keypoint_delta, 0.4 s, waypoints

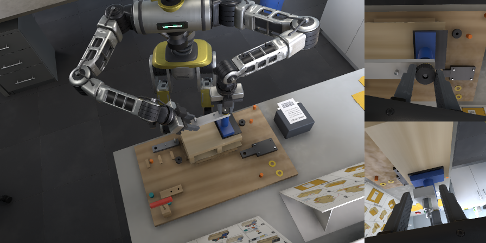R -49 894 558, 64 74 21, -31 0 95, 44. L 73 879 598, 0 100 -1, 100 0 8, 29. Base. Camera 1109, -9 84 53, 99 10 0

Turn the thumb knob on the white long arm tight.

R499499499502498502502498502 L500500500513500501487500501 B500500500
